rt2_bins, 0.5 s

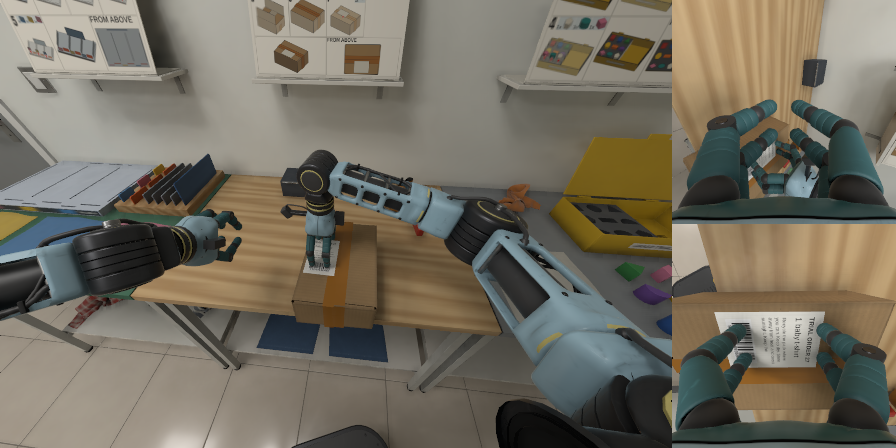R 513 -82 119, 0 0 -100, 93 -37 0, 73, tips 18 -47 131, 19 42 132, -19 47 132, -19 -46 131. L 516 119 220, 74 -27 -61, 58 -21 79, 14, tips 19 15 131, 19 -15 131, -19 -15 131, -19 15 131. Base. Head -14 43. Camera 132 -20 563, 71 -18 -68, -25 -97 0

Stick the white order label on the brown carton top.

0 141 123 128 128 128 128 77 128 128 128 128 128 128 128 128 127 128 128 128 128 128 128 128 128 128 223 128 128 128 128 128 128 128 128 128 128 128 128 128 128 128 128 128
